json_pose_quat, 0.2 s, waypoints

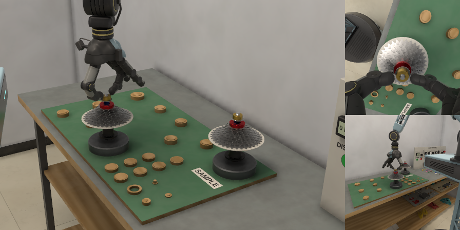R 431 365 183, 0 0 -100, 77 64 0, 30, tips 0 -28 158, 30 125 157, 0 25 160, -30 123 159. Camera 300 -976 740, 22 88 -42, 97 -24 1
{"arm": {"position": [0.431, 0.365, 0.183], "rotation": [0.001, -0.427, -0.904, 0.000], "gripper": 0.030, "thumb": [0.000, -0.028, 0.158], "index": [0.030, 0.125, 0.157], "middle": [0.000, 0.025, 0.160], "ring": [-0.030, 0.123, 0.159]}}

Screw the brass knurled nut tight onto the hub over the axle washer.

{"arm": {"position": [0.431, 0.364, 0.182], "rotation": [0.005, -0.206, -0.979, -0.002], "gripper": 0.029, "thumb": [0.000, -0.027, 0.158], "index": [0.030, 0.124, 0.158], "ring": [-0.030, 0.125, 0.158]}}
